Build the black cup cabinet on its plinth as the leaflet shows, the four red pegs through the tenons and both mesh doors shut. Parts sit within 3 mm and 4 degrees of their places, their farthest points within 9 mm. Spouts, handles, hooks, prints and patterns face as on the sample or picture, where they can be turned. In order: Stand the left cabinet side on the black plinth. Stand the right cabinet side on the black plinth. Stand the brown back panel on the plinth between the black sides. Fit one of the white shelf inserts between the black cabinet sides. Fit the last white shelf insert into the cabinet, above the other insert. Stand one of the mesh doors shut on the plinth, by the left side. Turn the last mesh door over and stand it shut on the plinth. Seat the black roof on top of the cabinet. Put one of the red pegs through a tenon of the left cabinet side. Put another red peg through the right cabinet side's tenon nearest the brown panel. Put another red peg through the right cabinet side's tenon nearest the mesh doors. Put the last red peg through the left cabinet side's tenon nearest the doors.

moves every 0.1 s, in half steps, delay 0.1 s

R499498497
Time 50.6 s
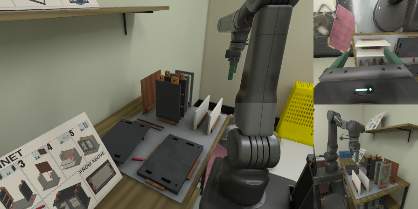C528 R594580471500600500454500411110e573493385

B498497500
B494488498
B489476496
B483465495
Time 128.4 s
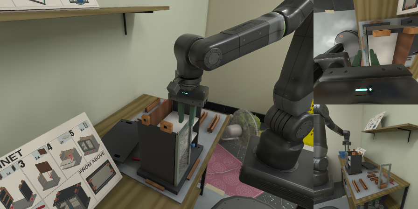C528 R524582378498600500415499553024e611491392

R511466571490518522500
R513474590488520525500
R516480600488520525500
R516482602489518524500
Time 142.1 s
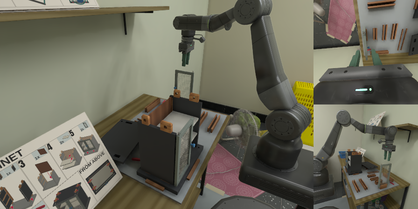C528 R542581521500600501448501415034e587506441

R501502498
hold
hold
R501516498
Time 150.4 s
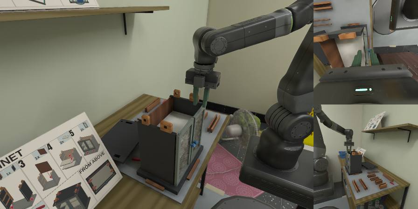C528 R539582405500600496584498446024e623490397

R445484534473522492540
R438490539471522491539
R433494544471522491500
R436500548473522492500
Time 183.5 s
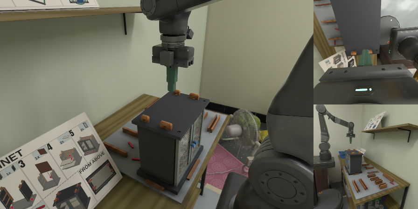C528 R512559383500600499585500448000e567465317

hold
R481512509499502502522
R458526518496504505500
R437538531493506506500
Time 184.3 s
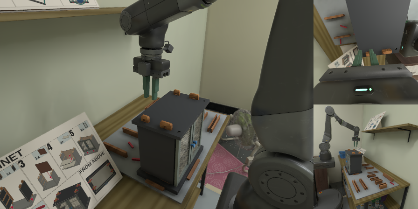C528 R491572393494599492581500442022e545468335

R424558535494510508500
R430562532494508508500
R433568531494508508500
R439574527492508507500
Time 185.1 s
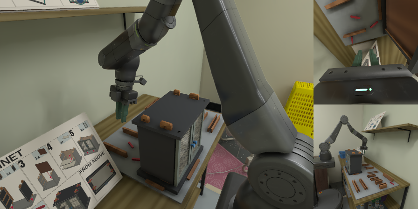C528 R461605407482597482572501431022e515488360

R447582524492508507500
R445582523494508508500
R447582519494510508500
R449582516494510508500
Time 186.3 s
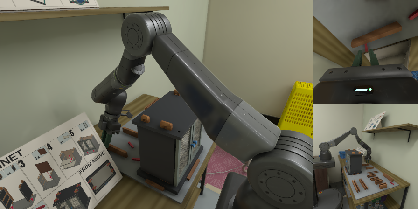C528 R440640414470592475564500423022e495517377

hold
hold
R501496498
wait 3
R497518492500502500500
R493536486500504500500
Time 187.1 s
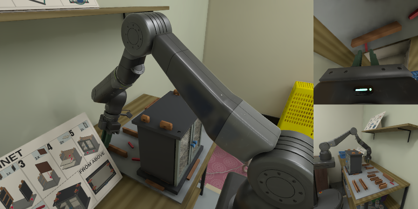C528 R440640414470592475564500423022e495516377

R490544484
R488538488
R493522492
hold
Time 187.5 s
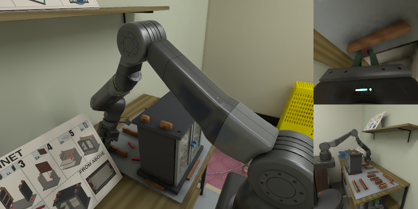C528 R437649411470592476562500422022e491523378

hold
R503498499500500500478
hold
hold
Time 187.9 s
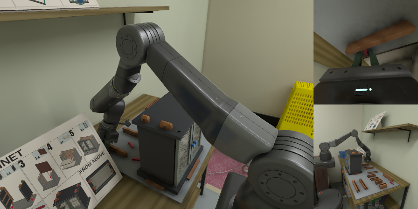C528 R437649411470592476562500422022e491523378

R501498498
hold
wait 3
R501480498
R500462500
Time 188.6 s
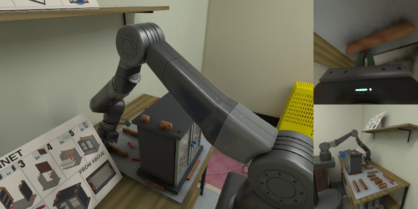C528 R437649411470592476562500422007e492522377

R500450500501500503500
R503446499
R517436497500496500500
R536430494501492498500
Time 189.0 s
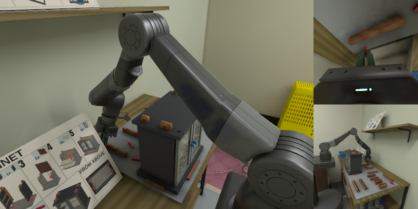C528 R437640411469592476562501422007e494516375

R548422491500490500500
R557416487498490499500
R560414484500488500500
R561416482500488500500
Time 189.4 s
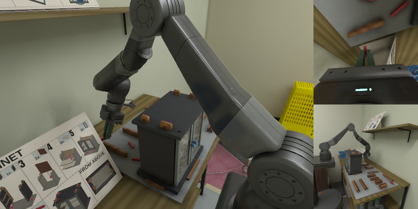C528 R449620409471592474568501427007e507498369

R562416480498490499500
R562416480498490499500
R561418478500488500500
R563418478501488498500
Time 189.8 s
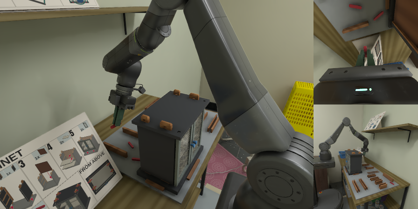C528 R461604405473592472573501432007e517488364

R565418479501490498500
R566422477498490499500
R573432472498488499500
R579444468500488500500
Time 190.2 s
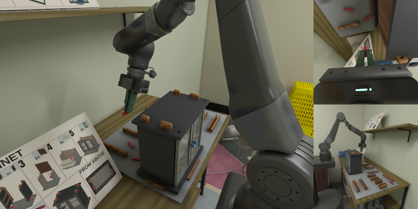C528 R475586401475592470579501438007e531478354

R586464463500488500500
R586486458499488497500
R559512463499490497500
R529530476500492500500
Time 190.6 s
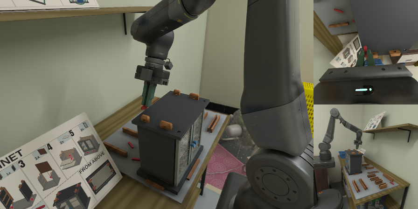C528 R495578392479592468584500446007e544471344

R508524488
hold
hold
R501498498
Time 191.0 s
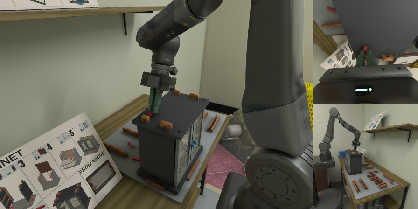C528 R497582390480592467586500448007e544471344

R502500496
R496504489
R491508482
R487506476
R485500475500500500510
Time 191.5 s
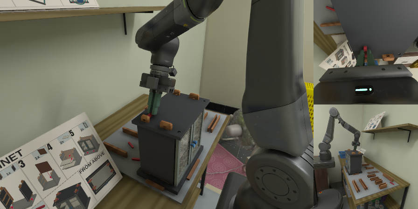C528 R495584387480592467586500448007e543471343

R491498482500500500507
hold
hold
R504500502
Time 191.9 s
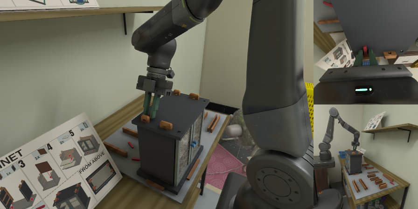C528 R494584384480592467586500448017e543470342

R509500513
R516498523
R512498517
hold
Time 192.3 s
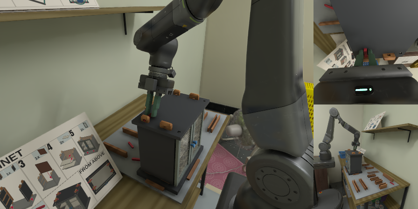C528 R496584388480592467586500448014e543471344

hold
R501500498500500500486
hold
hold
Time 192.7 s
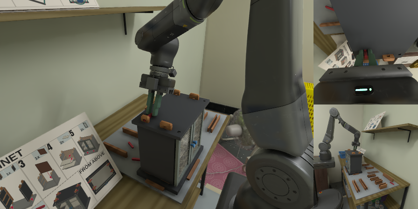C528 R496584388480592467586500448008e543471344

hold
hold
R497498492
R491498485
R491498481
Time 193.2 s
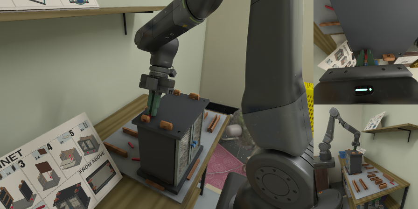C528 R495584387480592467586500448007e543471344

R491498482
R494500489
R500500496
hold
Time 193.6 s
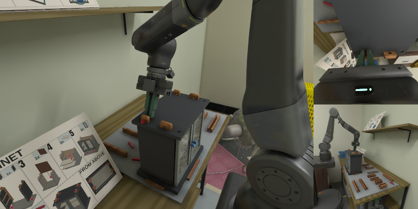C528 R494584385480592467586500448007e543470342

hold
R501498498500500500513
hold
hold
hold
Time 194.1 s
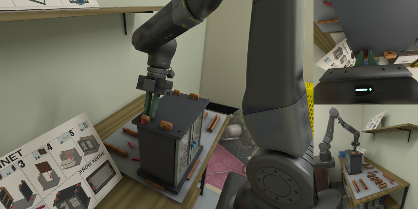C528 R494584385480592467586500448020e543470342

R502496501
R506478507
R507460514501502498500
R492466527503512495500
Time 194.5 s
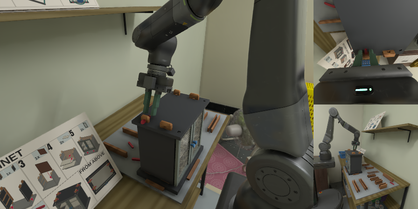C528 R494580386480592467586500448020e544470342

R473482538504522491500
R452500551505528489500
R440516558506530487500
R440536558506532487500
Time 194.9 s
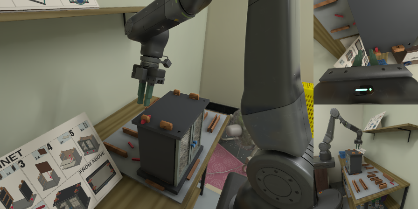C528 R485579397482595474573495432020e538473347

R444554554508532488500
R456570548509532486500
R465582543509532486500
R471588539508532488500
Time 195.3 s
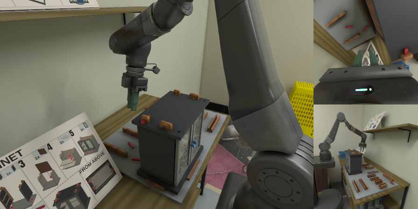C528 R474594409487598483554492416020e524481357

R473590538508532488500
R476590537508532488500
R477590536508532488500
R486592531510532489500
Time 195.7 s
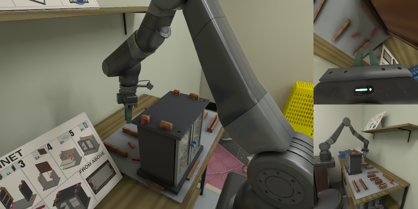C528 R469611417493599489533492406020e515490364

R495590526510532489500
R506586516509532491500
R515580507510530493500
R514562502508524497500
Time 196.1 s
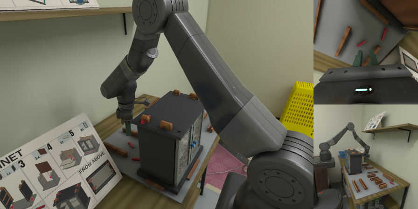C528 R469634422499600498506498400020e503505373

R511544501505522498500
R507524499503540497500
R503506497503566499500
R501498498502586501500
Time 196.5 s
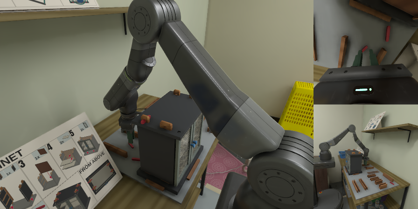C528 R470640422501600500473501404020e500508374

R501498498500596500500
R501498498500590500500
R501498498502574501500
R501498498502544501500
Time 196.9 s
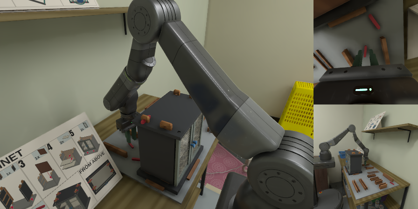C528 R470640422501600501420501440020e500508374

hold
hold
hold
R503518499497498501500
R503536497497496501500
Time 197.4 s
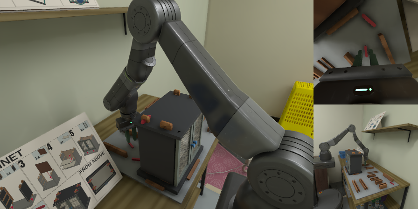C528 R470640422500600501416501445020e500509375

R503544497
R502538496
R501522498
R501506498
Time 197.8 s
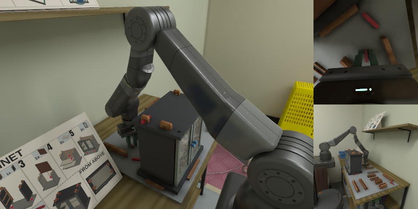C528 R470650422500600499417500444020e497514377

hold
R501498498500498500480
R501498498
hold
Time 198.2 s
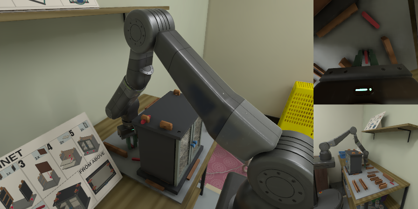C528 R470650422500600500417500444020e497515377

hold
hold
hold
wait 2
R501474498502502501500
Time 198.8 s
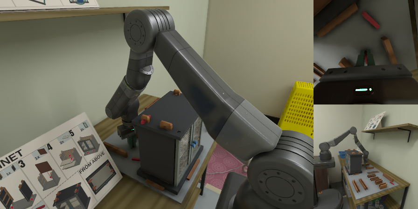C528 R470650422500600500418500443007e497514377

R503450499502504501500
R504436502500514500500
R506430507499526497500
R511418510497532497500
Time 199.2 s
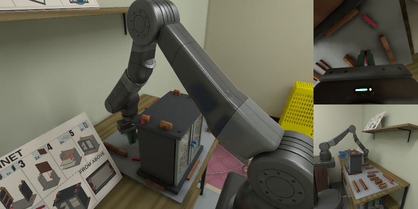C528 R471641422500600500415500448007e501508375

R515406511499534497500
R524400509499536497500
R534400503498536499500
R540402499500536500500
